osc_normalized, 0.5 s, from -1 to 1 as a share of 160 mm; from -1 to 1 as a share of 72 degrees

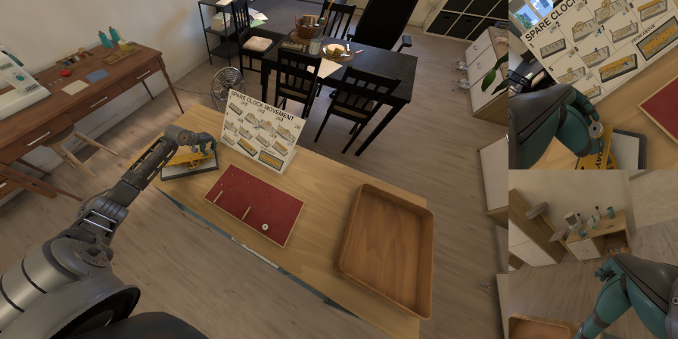R 254 -553 292, 78 25 -57, 9 -95 -29, 96, tips 15 -12 123, 21 106 124, 4 106 125, -13 107 122. L 513 542 93, -1 0 -100, -100 -1 1, 30, tips 16 -24 124, 24 -70 125, 6 -70 125, -10 -41 61. Base. Head 36 59. Camera 215 40 787, 42 31 -85, 59 -81 0

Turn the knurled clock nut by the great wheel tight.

[0.000, 0.000, 0.000, 0.000, 0.000, 0.000, -1.00, 0.000, 0.000, 0.000, 0.000, 0.000, 0.000, 0.000, 0.000, 0.000, 0.000, 0.000, 0.000, 0.008, -0.001, 0.003, -0.002, 0.000, 0.723, 0.35, 0.000, 0.000, 0.000, 0.000, 0.000, 0.000, 0.006, -0.004, 0.000, 0.000, 0.003, 0.012, 0.000, 0.000, 0.000, 0.000, 0.000]
